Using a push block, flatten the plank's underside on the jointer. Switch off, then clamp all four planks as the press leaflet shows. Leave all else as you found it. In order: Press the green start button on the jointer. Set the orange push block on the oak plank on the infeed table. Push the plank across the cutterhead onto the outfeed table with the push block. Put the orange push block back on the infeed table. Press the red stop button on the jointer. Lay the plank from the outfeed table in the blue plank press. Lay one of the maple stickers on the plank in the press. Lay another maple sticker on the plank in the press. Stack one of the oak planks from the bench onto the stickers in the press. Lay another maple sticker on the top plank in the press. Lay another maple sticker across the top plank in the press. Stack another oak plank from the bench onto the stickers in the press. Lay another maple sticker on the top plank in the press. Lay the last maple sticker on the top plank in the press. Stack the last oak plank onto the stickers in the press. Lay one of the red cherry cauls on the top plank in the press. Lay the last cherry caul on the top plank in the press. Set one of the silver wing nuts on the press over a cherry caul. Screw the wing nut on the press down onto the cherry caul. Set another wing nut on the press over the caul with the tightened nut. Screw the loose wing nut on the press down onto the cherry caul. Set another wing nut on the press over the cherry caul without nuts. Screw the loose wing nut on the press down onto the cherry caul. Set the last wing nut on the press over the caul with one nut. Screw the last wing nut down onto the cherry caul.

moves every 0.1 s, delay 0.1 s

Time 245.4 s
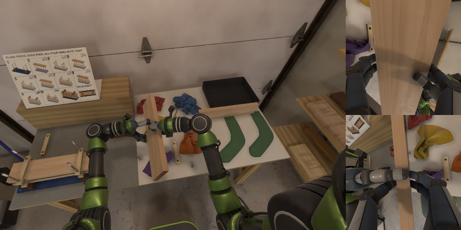C552 R482662353448578533585550516017t500483644i512517646m488517646e550658259 L477669355585550516549413512097t500557645i512443646m488443646e438654259

Lt500495500i500505500m500505500
Lt500499500i500501500m500501500
Lt500485501i500511501m500511501
Lt500470499i500523501m500523501
Lt500459495i500532499m500532499
Rt500529485i500473486
Lt500460494i500533498m500533498
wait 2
R500499499t500516494i500486494m500486494
Rt500501500i500499500m500499500
Rt500499500i500501500m500501500
R501499498500500500500t500497500i500502500m500502500
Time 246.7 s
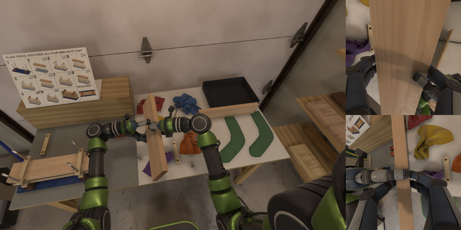C552 R482663353447578533585550516021t500481645i512519647m488519647e550658259 L477670355585550516549413512093t500554645i512444647m488444646e438654259

R501499498t500497499i500503499m500503499
Rt500492500i500508500m500508500
Ri500508500m500508500
Rt500494501
Rm500502500
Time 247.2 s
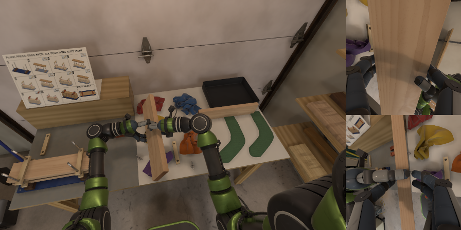C552 R482662353448578533585550516039t500472645i512528647m488528647e550658259 L477670355585550516549413512093t500553645i512443646m488443646e438654259

hold
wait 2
R503495496
R508489491
R513482486
R516478483
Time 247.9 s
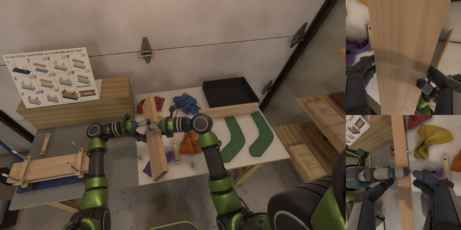C552 R484660351448578533585550516040t500471646i512528647m488528647e551658258 L477670355585550516549413511093t500553645i512443646m488443646e438654259

R517477481
R517476481
R525484488499503499500 L490493500500496501500
R540499500496509496500 L472486502500488502500
R554513509493515494500 L456482503498481504500
